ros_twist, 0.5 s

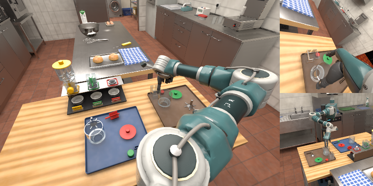R 151 -713 169, 0 1 -100, -14 -99 -1, 96, tips 15 -12 123, 24 103 125, 7 107 125, -10 40 66, -21 39 59. Base. Head -71 42. Camera 76 -86 670, 24 -70 -67, -95 -32 0

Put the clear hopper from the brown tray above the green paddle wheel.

twist: {linear: {x: -0.055, y: 0.001, z: -0.027}, angular: {x: -0.02, y: 0.01, z: 0.00}}
gripper: {position: 0.096}
thumb: {thumb_x: 0.000, thumb_y: 0.000, thumb_z: 0.000}
index: {index_x: 0.000, index_y: 0.000, index_z: 0.000}
middle: {middle_x: 0.000, middle_y: 0.000, middle_z: 0.000}
ring: {ring_x: 0.000, ring_y: 0.000, ring_z: 0.000}
little: {little_x: 0.000, little_y: 0.000, little_z: 0.000}
cmd_vel: {linear: {x: 0.000, y: 0.000}, angular: {z: 0.000}}
head: {pan: 0.00, tilt: 0.00}
